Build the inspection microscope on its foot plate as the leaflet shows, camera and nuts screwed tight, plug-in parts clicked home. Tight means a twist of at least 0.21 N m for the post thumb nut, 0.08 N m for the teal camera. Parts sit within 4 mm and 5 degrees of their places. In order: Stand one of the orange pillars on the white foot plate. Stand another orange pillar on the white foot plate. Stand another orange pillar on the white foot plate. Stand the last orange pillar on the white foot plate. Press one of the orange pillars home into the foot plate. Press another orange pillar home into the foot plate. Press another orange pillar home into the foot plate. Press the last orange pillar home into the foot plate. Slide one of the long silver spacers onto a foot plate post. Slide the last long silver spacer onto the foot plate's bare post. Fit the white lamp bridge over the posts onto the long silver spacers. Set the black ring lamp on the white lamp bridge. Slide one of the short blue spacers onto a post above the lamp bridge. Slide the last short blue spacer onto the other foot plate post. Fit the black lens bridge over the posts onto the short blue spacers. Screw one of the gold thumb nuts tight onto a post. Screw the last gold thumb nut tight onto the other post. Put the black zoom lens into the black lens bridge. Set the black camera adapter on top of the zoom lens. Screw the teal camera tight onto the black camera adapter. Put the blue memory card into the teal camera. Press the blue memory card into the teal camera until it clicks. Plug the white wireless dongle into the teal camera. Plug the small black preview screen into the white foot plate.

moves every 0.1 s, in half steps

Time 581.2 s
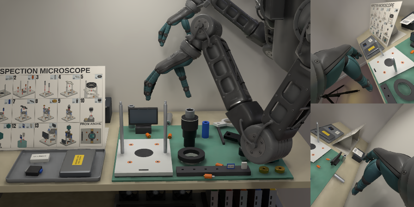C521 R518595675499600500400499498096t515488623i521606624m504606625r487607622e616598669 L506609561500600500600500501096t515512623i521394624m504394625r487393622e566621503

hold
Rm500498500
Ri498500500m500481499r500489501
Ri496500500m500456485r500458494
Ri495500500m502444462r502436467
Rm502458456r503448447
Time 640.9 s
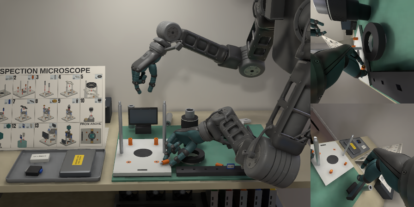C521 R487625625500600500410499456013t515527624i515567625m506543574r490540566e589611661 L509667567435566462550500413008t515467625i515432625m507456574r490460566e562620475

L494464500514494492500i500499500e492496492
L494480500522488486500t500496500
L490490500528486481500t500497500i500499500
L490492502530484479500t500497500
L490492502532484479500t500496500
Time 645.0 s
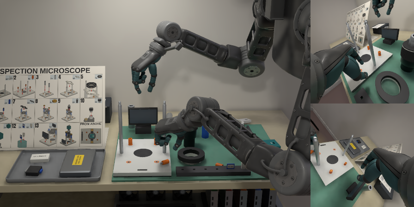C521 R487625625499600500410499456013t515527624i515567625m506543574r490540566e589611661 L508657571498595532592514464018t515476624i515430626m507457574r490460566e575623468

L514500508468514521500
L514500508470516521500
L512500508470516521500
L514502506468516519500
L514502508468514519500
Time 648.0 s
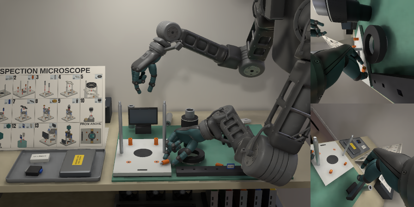C521 R487625625499600500410499456013t515527624i515567625m506543574r490540566e589611661 L509668568435564460552500415018t515476624i515430626m507457574r490460566e562620477

L490510492
L496504498
hold
hold
L500502498t500496500i500505500
L498502498
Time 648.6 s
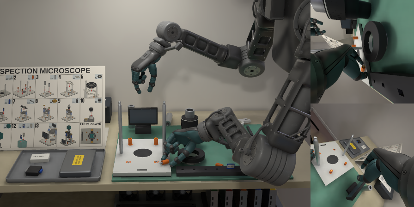C521 R487625625499600500410499456013t515527624i515567625m506543574r490540566e589611661 L508668567435564460552500415017t515475624i515430626m507457574r490460566e561620477

Li500506500
Lt500496501i501500500
L498502498t500496500
Lt500495500
L498502498t500493500
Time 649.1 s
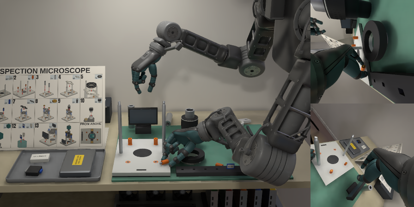C521 R487625625500600499410499456013t515527624i515567625m506543574r490540566e589611661 L508668567435564460552500415013t515473625i515432626m507457574r490460566e561620477

hold
Lt500493499
Lt500491499
Lt500490499
L498498500
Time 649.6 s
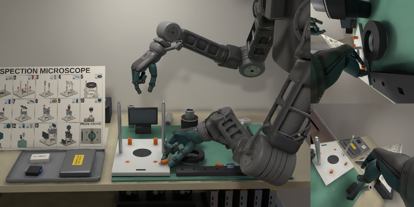C521 R487625625500600499410499456013t515527624i515567625m506543574r490540566e589611661 L508668567435564460552499415010t514469626i515431626m507457574r490460566e561620476

L498482502500500498500t500490498
L496466502504498498500t501490498i500501499
L492466502512492494500t500494499
L484480500522488488500t500497500
L478490500528484483500t500500501
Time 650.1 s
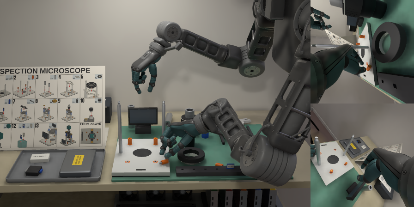C521 R487625625500600499410499456013t515527624i515567625m506543574r490540566e589611661 L505662567442572463558505418000t515458624i515433625m507457574r490460566e560619476

L474492501530484483500t500497498i500506499r500500499
L474492501532484483500t500499500i500503500r501500500
L474492499532482483500i500503500r500500501
L472494499530482483500i500502501r500500501e500500492
L472494499530484483500e498500494
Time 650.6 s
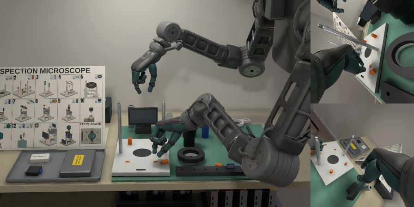C521 R487625625500600499410499456013t515527624i515567625m506543574r490540566e589611661 L499661568459588477571515431000t515457624i515437625m507457574r490460567e562620474

L472494499530484485500i500504500e502500492
L474494499532482485500i500505500
L476494498532482483500i500505500
L474494499532482483500i500505500
L472494497530484483500i501506500
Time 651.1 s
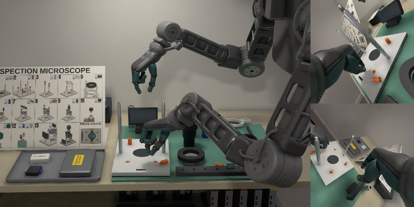C521 R487625625499600500410499456013t515527624i515567625m506543574r490540566e589611661 L493660568474597498583521449000t515457624i516443626m507457574r490460567e563620473

L474496497530484483500i501506500
L474496497530484483500
L474496499532482483500t501494498i501507497r500500499
L474494499532482483500i501506498m500500497r500500497
L474496497532482483500
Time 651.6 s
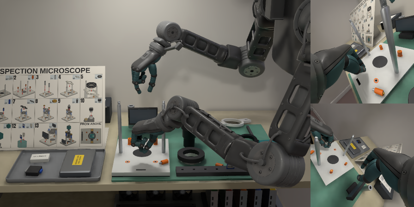C521 R487625625499600500410499456013t515527624i515567625m506543574r490540566e589611661 L487659569488597521593519468000t515457624i516446626m507456572r490460565e565621473

L474496497530484485500m500500497r500500497e502500498
L474498497530484485500m500500497r500500497e502500498
L474496497530482483500
L476498496532482483500r500499498
L476498496532484483500t501495498i501505498
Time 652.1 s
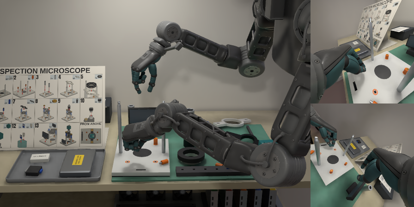C521 R487625625499600500410499456013t515527624i515567625m506543574r490540566e589611661 L481658569496589546598511487000t515457624i517446626m507456569r490459561e566621474

L476500496530484483500
L476498496528484483500t500496498
L480500498526484485500i500504499
L486512498520490492500m500500499
L492522500510494496500
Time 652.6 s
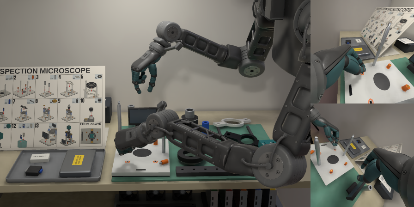C521 R487625625499600500410499456013t515527624i515567625m506543574r490540566e589611661 L476659569500577564600501499000t515458624i516446626m507456568r490459561e567622476

L496520500504498498500
hold
L500502500
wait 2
Lt501496499
Li501503499
hold
Lt500497499
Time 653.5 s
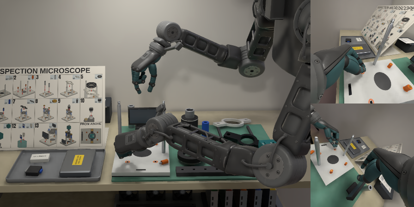C521 R487625625499600500410499456013t515527624i515567625m506543574r490540566e589611661 L476661569500577564600500500000t515458624i517446626m507456568r490459561e568622476

L508498498492504504500t500502499i500499499m500500502r500500501
L518496494484508508500t500511500i499491500m500500504r500501504
L528496491476512512500t500516500i498486500m499500506r500501505
L532498489470516517500
L534496489468518517500
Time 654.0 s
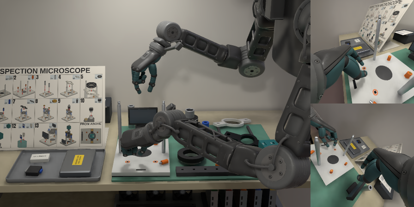C521 R487625625500600499410499456013t515527624i515567625m506543574r490540566e589611661 L482660567497587550599509489012t515473624i515434626m506456574r490460565e569622473

L536496489468518517500m500500501e497494474
L536496489468518517500
L536496489468518519500i500499500
L536496489468518517500
L536496489468518517500t500499500
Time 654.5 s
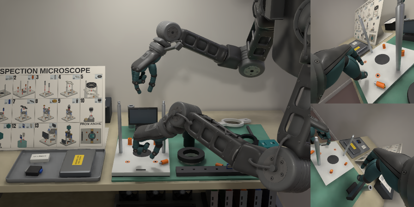C521 R487625625500600499410499456013t515527624i515567625m506543574r490540566e589611661 L490660563490596527594518472015t515474624i515432626m506456574r490460566e569621468

L536496491468518517500
L536496495468518517500
L536498499468518517500
L534498505468518517500
L534498511468518517500
